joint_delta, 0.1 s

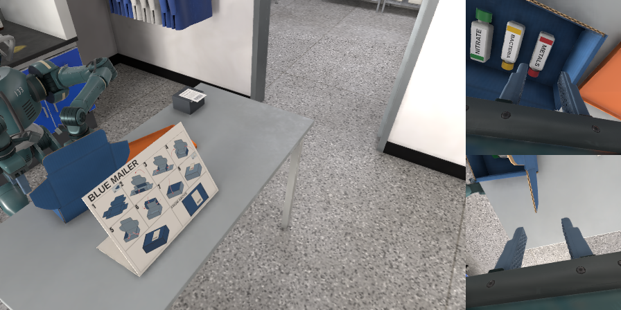R joints 121 11 -116 34 -56 107 -71, 584 -184 255, -5 1 -100, 100 3 -5, 51. L joints 110 18 -103 80 -70 88 -117, 503 61 113, 0 1 -100, -7 100 1, 44. Torso joints 253. Base. Camera 1485 -365 964, -46 60 -66, 79 61 0

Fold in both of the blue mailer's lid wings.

R500499500500500500500500 L522516506497515523564506 B500500500
